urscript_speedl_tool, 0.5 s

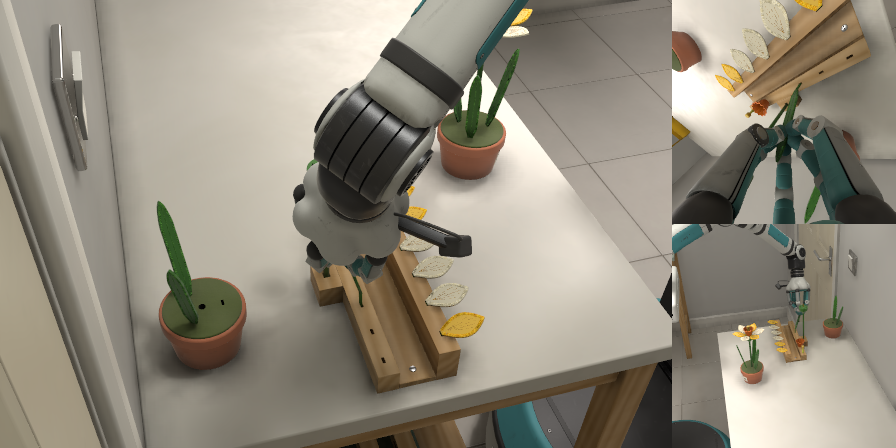R 5 570 592, -9 87 49, -97 4 -25, 0, tips 0 -6 146, 15 -3 146, 6 6 147, -5 7 148, -13 -4 146. Base. Camera 704, 0 68 74, 100 0 0

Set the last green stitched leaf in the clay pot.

speedl(in_tool([0.009, -0.049, -0.044, 0.23, 0.26, 0.86]), a=5)
rq_move(255)
set_thumb([0.000, -0.009, 0.007])
set_index([0.009, -0.005, 0.009])
set_middle([0.006, 0.007, 0.009])
set_ring([-0.006, 0.008, 0.009])
set_little([-0.011, -0.005, 0.010])
set_base([0.000, 0.000, 0.000])
